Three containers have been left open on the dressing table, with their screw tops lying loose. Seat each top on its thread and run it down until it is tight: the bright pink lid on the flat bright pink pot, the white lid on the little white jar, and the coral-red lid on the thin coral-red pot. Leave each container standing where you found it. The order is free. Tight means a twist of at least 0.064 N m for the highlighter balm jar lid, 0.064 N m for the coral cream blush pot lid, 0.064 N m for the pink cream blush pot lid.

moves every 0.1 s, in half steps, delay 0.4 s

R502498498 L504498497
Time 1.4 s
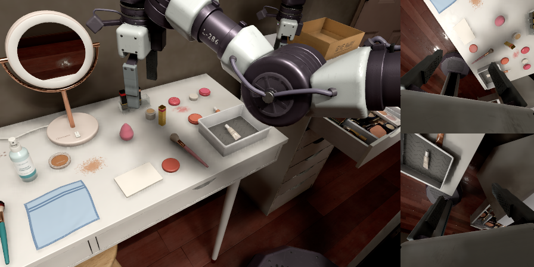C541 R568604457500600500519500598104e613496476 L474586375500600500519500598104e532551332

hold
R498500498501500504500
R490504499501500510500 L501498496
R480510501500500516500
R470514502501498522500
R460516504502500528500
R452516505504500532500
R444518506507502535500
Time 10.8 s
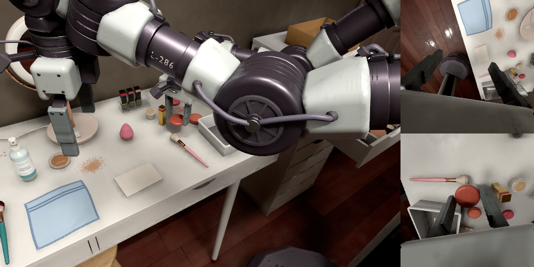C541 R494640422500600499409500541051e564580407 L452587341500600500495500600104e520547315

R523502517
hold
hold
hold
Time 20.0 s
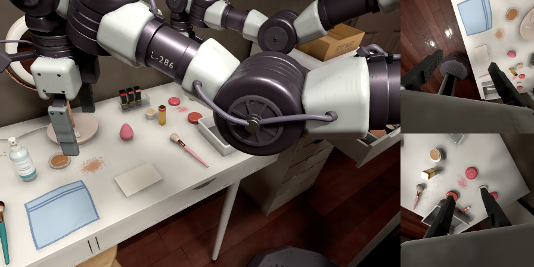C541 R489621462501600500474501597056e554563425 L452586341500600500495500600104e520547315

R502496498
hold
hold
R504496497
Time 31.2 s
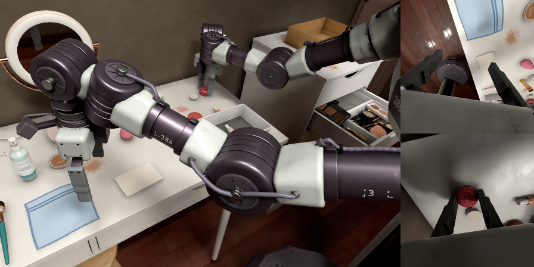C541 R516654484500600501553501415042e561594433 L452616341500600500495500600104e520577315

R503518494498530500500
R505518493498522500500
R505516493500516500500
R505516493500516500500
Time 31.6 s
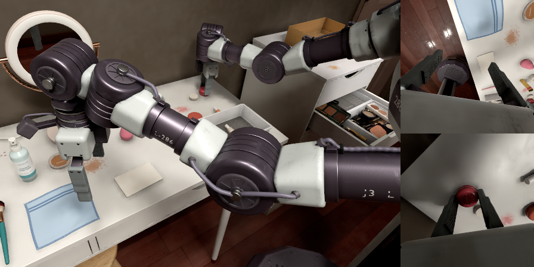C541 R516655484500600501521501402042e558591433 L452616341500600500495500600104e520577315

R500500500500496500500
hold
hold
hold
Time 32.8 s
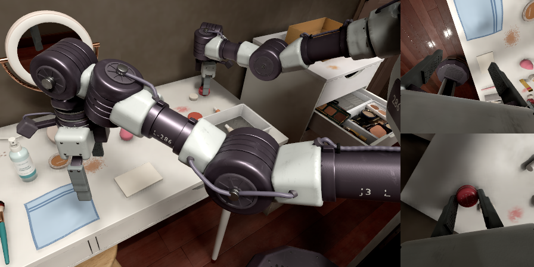C541 R515654484500600501510501400042e557589433 L452616341500600500495500600104e520577315

hold
hold
hold
R502490498503494504500
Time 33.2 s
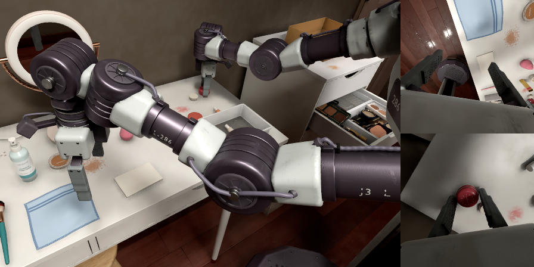C541 R515654484500600501510501400056e557589433 L452616341500600500495500600104e520577315

R502478498509478509500e534540499
R499456494516454512500e566560511
R498426488515424508500e575546528
R494412485514402502500e555518533
R492426485512392496500
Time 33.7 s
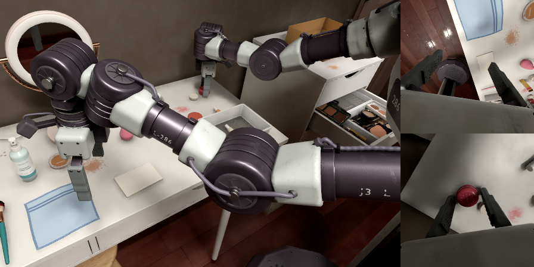C541 R515653485499600502513502401055e560592434 L452616341500600500495500600104e520577315

R490452483511388494492
R490476485511390492500
R490492485511390490500
R490498487511390490500
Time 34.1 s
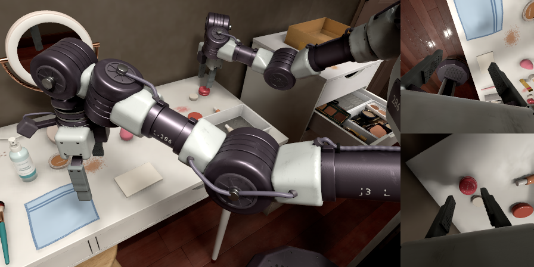C541 R514640483491599510562513423055e573599439 L452616341500600500495500600104e520577315

R490498487511392490500
R490498487511392490500
R488496486511392490500
R488496486511390490500
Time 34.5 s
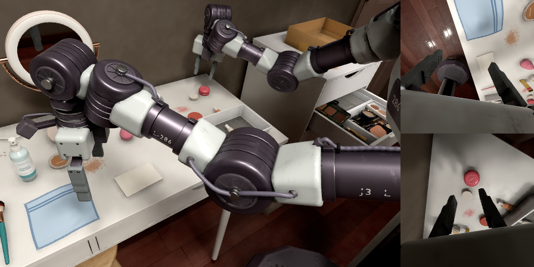C541 R511636480490599510599511489047e573602436 L452616341500600500495500600104e520577315

R490498487511390488500
R490498487509390489500
R490498487509392491500
R490496485509392493500
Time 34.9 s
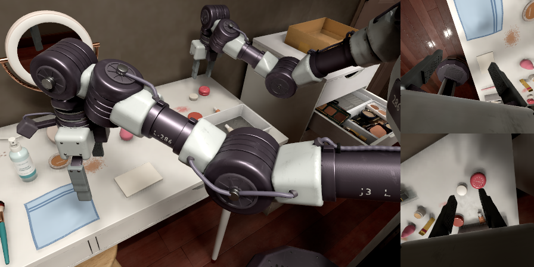C541 R509636478489599509579503561047e571603432 L452616341500600500495500600104e520577315

R492498485505402491500
R492498487494426485500
R495498491489452479500
R497496494492478487500
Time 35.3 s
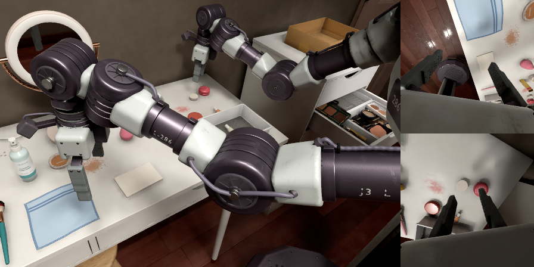C541 R506636476491599507514494599047e568604428 L452616341500600500495500600104e520577315

hold
R503496495500500500500
hold
hold
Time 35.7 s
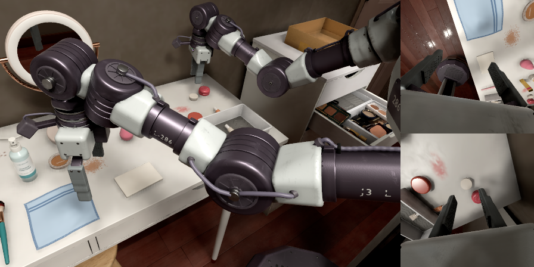C541 R505636474499600501467499594047e562598430 L452616341500600500495500600104e520577315

hold
hold
hold
R502500498 L504500497
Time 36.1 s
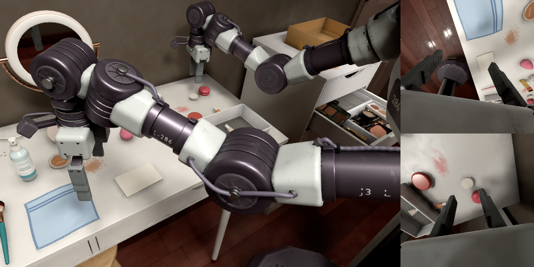C541 R505636474500600500466500594047e562598430 L452616341500600500495500600104e520577315

R502512498e499510504 L504512497e496508503
R502530498e499528504 L504530497e496526503
R502546498e498542502 L502548498e498538502
R502550498e498542500 L502552498e498540502
R502548498e498540500 L502550498e498538502
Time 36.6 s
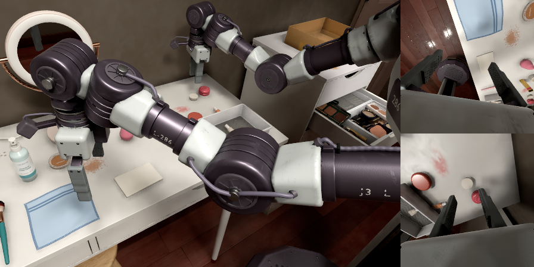C541 R505637474500600500466500594047e563599430 L452617341500600500495500600104e520578315

R502542498e496540501 L504542497e498538502
R502530498e494538503 L504530497e494534503
L504514497
hold
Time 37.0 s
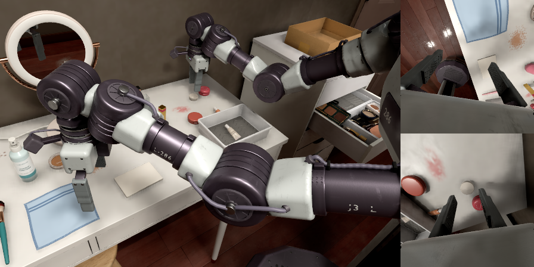C541 R505647474500600500466500594047e563608430 L452628341500600499495501600104e520587315

hold
hold
hold
R502500498
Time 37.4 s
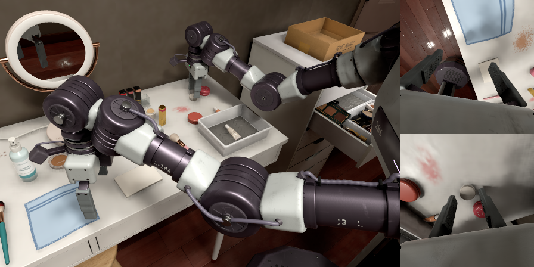C541 R504651474500600500466500594047e563614430 L452632341500600500495500600104e520592315

R502504498
R502510498
R502518498
R502522498
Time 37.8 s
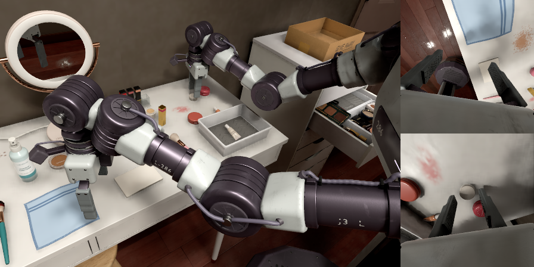C541 R505651474500600500466500594047e563614430 L452632341500600500495500600104e520592315

R502520498
R502512498
R502504498
R502500498
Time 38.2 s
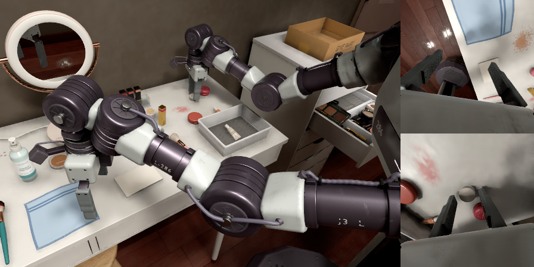C541 R505655474500600500466500594047e563614429 L452632341500600500495500600104e520592315

hold
R502498498500500500476
hold
R502498498
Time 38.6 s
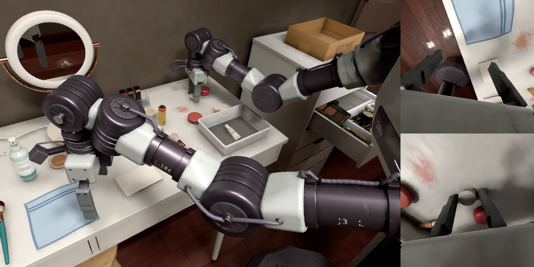C541 R505657474500600500466500594047e564615429 L452632341500600500495500600104e520592315

hold
hold
hold
hold
hold
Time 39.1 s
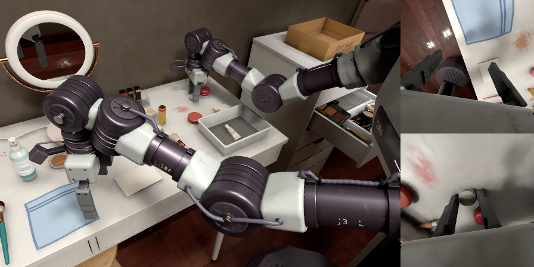C541 R505657474500600500466500594035e563615429 L452632341500600500495500600104e520592315

hold
hold
R490490487500484500500
R476482473502462502500
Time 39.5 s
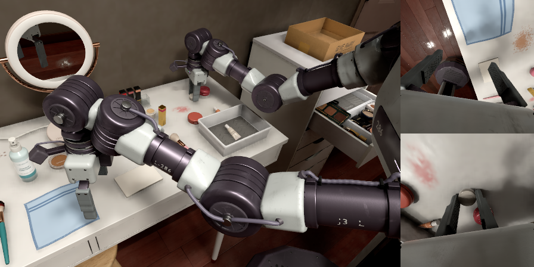C541 R505657474500600500466500594033e564615429 L452632341500600500495500600104e520592315

R451466450502432502500
R430454431502410502500
R416446419502398502500
R413444413502394502500
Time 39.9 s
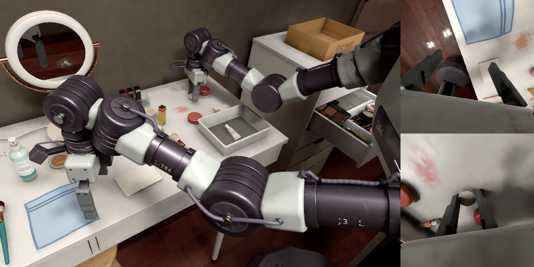C541 R502656472500600500455500589033e562614428 L452632341500600499495501600104e520592315

R411442413500394500500
R413444415500398498500
R423450424500420498500
R439458436498444498500
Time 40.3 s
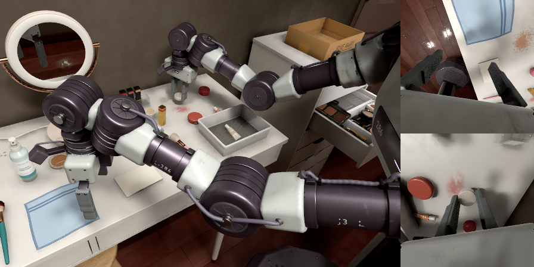C541 R486646457499600501409498542033e551607422 L452632341500600500495500600104e520592315

R464472461498472500500
R485484482
R497494494
R501498496
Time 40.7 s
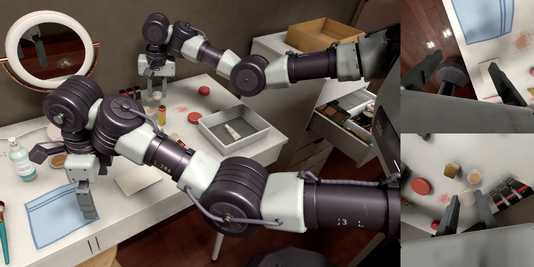C541 R470637442500600501401501485033e540591418 L452632341500600500495500600104e520592315

hold
hold
hold
hold
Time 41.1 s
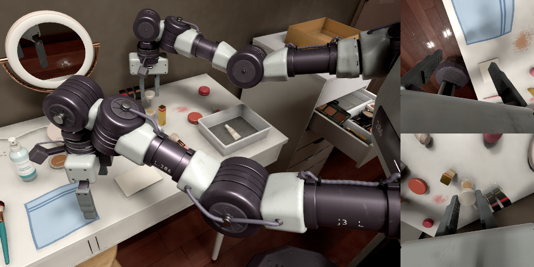C541 R468635440500600500402500480033e538588417 L452632341500600500495500600104e520592315

hold
R506498497
hold
R506498497
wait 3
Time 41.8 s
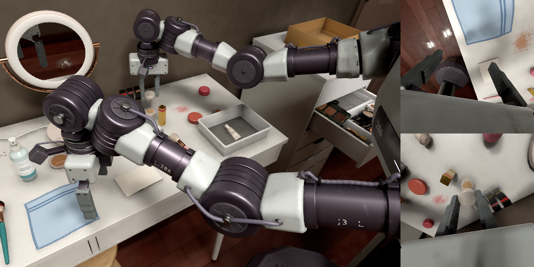C541 R468635440500600500402500481033e538588417 L452632341500600500495500600104e520592315

R504516497
R504534497
R504548499
R504548499
R504544499
R504538497
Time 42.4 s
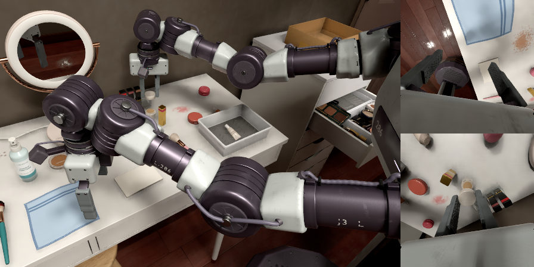C541 R468638440500600500402500481033e539589417 L452632341500600500495500600104e520592315

R504526497
R505516495
hold
hold
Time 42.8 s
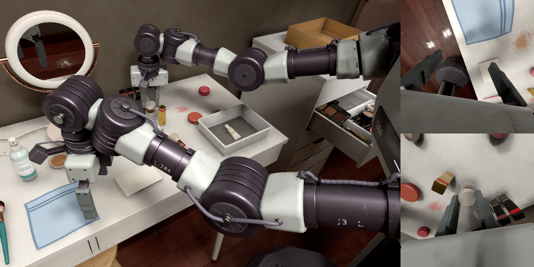C541 R468648440500600500402500481033e540590418 L452632341500600500495500600104e520592315

hold
R505504495500502500500
R505508495500514500500 L502498498
R507514495500534500500
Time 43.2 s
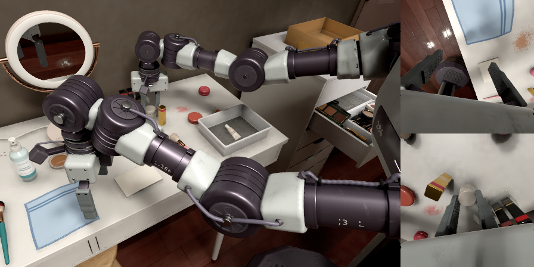C541 R468650440500600500402500481033e540591419 L452632341500600500495500600104e520592315

R507518495500560500500
R509522495500584498500
R509524495498598498500
R509526495498606498500
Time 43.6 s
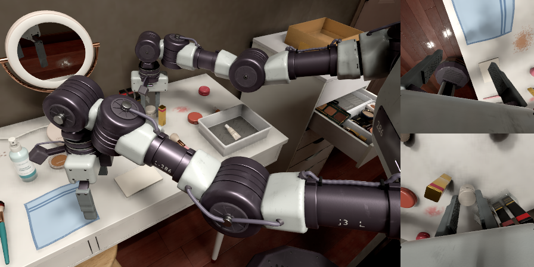C541 R468650440499600500400499491033e540592418 L452632341500600500495500600104e520592315

R511526494498608498500
R511526494500608498500
R511526494498608498500
R511528494498608498500
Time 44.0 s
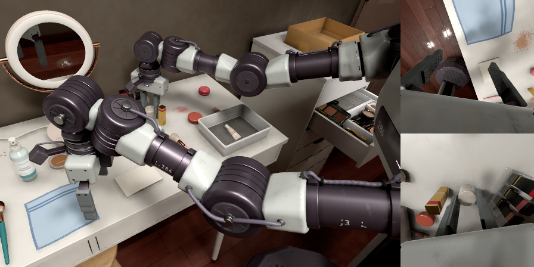C541 R468650440499600500415499552033e540594416 L452632341500600500495500600104e520592315

R511528494497608496500
R511526494497608496500
R511526494498608498500
R511528494498608498500
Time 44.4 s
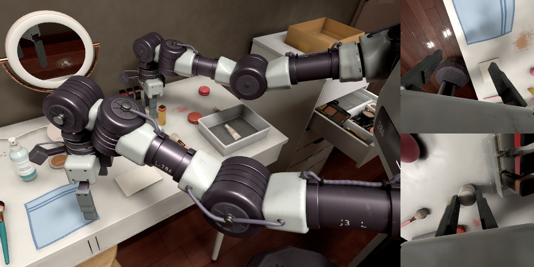C541 R468650440498600501473499596033e539593413 L452632341500600500495500600104e520592315

R511528494498608498500
R511526494498610498500
R511526494497608496500
R511528492497608496500
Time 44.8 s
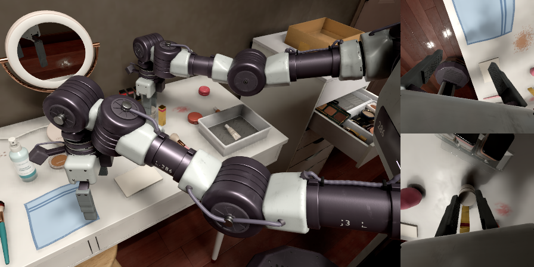C541 R468651440498600501546500589033e536588411 L452631341500600500495500600104e520592315

R511528492498608498500
R511526492498608500500
R511526492496608501500
R511526494496608499500
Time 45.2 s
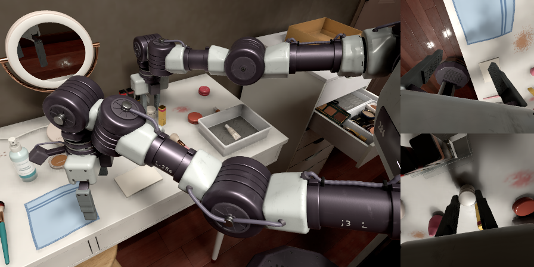C541 R468651440499600501594500534033e533579410 L452631341500600500495500600104e520592315

R511526494498608498500
R511526494498604498500
R511526492498594500500
R511526492498578500500
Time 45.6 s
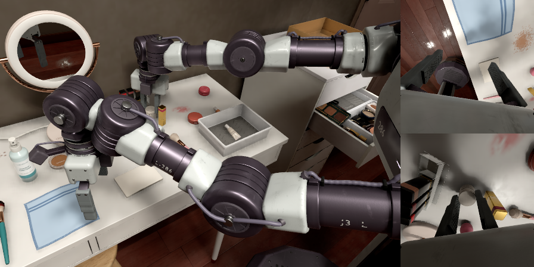C541 R468651440499600501592501461033e532575410 L452632341500600500495500600104e520592315

R511526494498560498500
R511526494498550498500
R511526494498546498500
R511526494500542498500
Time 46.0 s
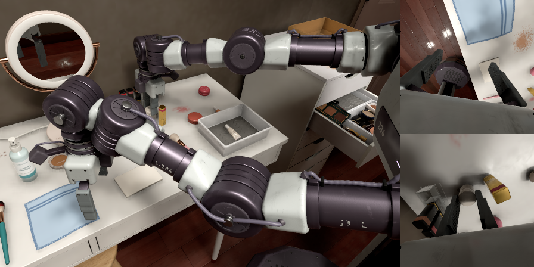C541 R468651440499600501550501413033e532574410 L452631341500600500495500600104e520592315

R511526494498530498500
R511528494498520498500
R511528494498516498500
R502500500500498500500
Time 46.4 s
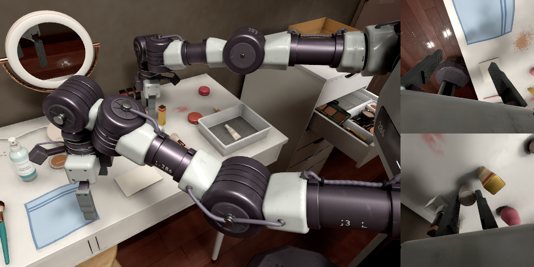C541 R468651440499600501520501402033e532574410 L452631341500600500495500600104e520592315

hold
hold
hold
hold
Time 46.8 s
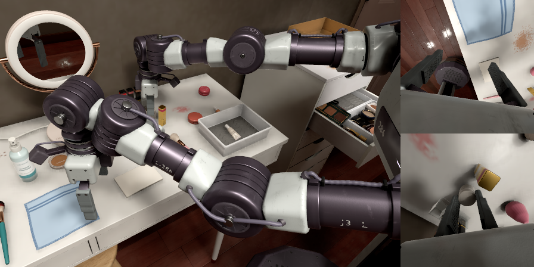C541 R468651440500600500511500401033e532574411 L452632341500600500495500600104e520592315

R508500497500500500514
hold
hold
hold
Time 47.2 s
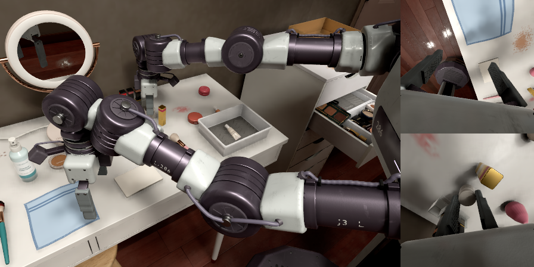C541 R467651440499600500514501401033e532574410 L452631341500600500495500600104e520592315

R508498497
R508480497e501504494
R508460497e501508494
R505436495e501508492
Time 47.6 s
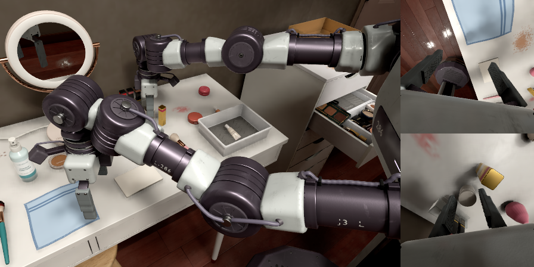C541 R468651441500600500514500401047e532574411 L452632341500600500495500600104e520592315

R508418497e498492498
R508416497
R508424499
R508444497
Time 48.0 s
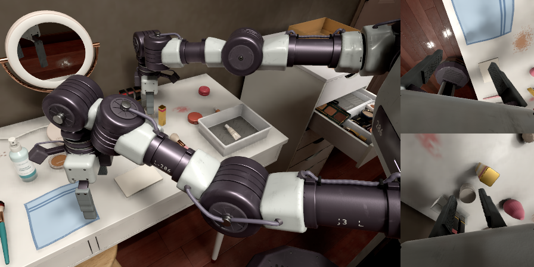C541 R468645441499600500514500401047e532575409 L452632341500600500495500600104e520592315

R510466497
hold
hold
hold
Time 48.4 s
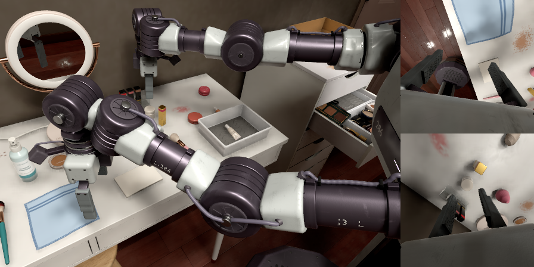C541 R467630440499600500514501401047e530569409 L452632341500600500495500600104e520592315

hold
hold
R508496499
hold
R508498497
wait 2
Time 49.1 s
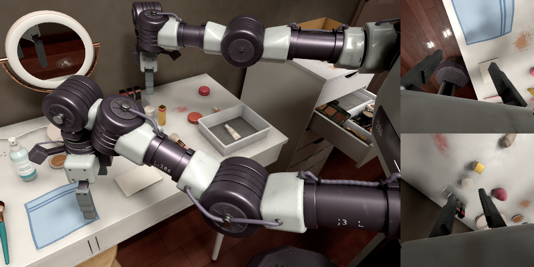C541 R468629440500600500514500401047e530568409 L452632341500600500495500600104e520592315

hold
hold
hold
hold
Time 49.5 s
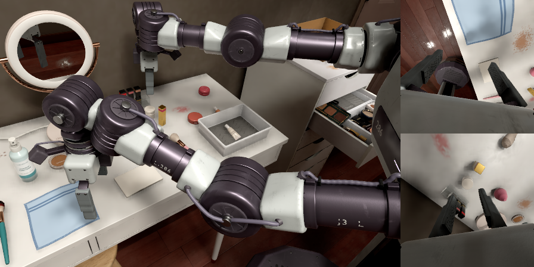C541 R468629440500600500514500401047e530568409 L452632341500600500495500600104e520592315

hold
hold
hold
hold
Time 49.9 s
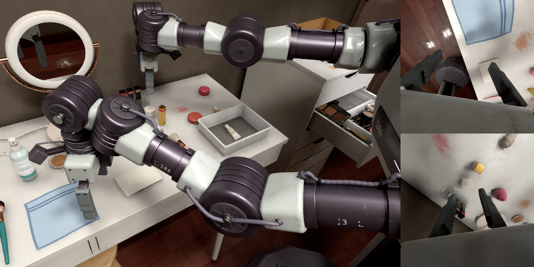C541 R468629440500600500514500401047e530568409 L452632341500600500495500600104e520592315

hold
hold
hold
hold
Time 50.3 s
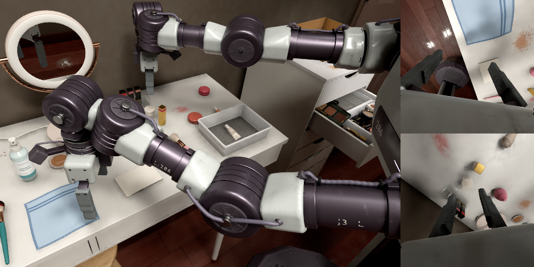C541 R468629440500600500514500401047e530568409 L452632341500600500495500600104e520592315

done
